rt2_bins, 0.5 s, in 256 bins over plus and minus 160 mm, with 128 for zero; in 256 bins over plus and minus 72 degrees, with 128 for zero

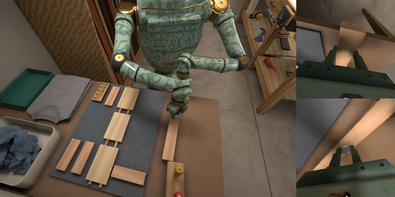R 516 -30 873, 1 0 -100, -61 79 -1, 30. L 363 21 841, 34 -11 -93, 32 95 0, 50. Base. Camera 913 -185 1569, -60 2 -80, 8 100 -3

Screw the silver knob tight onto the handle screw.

0 128 127 128 128 127 23 254 128 128 128 128 128 128 163 128 128 128
